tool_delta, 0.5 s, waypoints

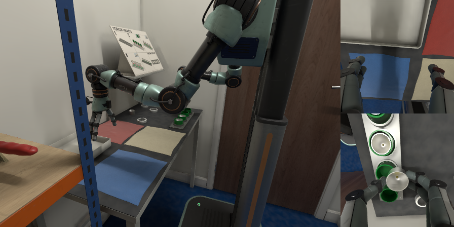R 87 381 1209, 0 100 0, -93 0 36, 38, tips 0 -29 145, 12 26 147, -12 27 147. L -273 341 716, 0 100 0, 32 0 95, 126, tips 0 75 145, 12 -74 147, -12 -74 147. Base. Camera 1216, 1 34 94, 100 -3 0

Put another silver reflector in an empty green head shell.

R499470504501500500485t500507498i500495499m500494499 L501500500500500500500
